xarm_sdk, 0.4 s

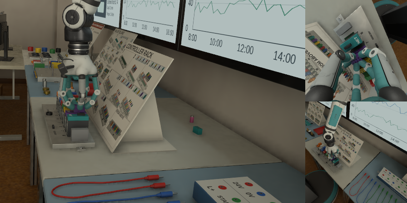R 269 -130 875, 5 -4 -100, -6 100 -4, 12, tips 0 -14 145, 21 -7 145, 7 12 145, -7 11 145, -20 -7 146. Base. Camera 124 -1185 1160, 32 92 -24, 95 -31 9
arm.set_servo_cartesian([269.3, -130.4, 875.0, -177.5, 2.6, -176.7])
arm.set_gripper_position(63)
arm.move_thumb(0.0, -14.3, 145.2)
arm.move_index(21.3, -6.6, 145.3)
arm.move_middle(7.3, 11.7, 144.9)
arm.move_ring(-6.9, 11.5, 144.6)
arm.move_little(-20.4, -6.5, 145.5)
base.move(0.0, 0.0, 0.0)

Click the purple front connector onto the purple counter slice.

arm.set_servo_cartesian([269.5, -130.6, 876.3, -177.5, 2.6, -176.6])
arm.set_gripper_position(71)
arm.move_thumb(0.0, -15.3, 145.2)
arm.move_index(22.4, -6.8, 145.4)
arm.move_middle(7.4, 12.8, 145.0)
arm.move_ring(-7.0, 12.5, 144.7)
arm.move_little(-21.5, -6.7, 145.7)
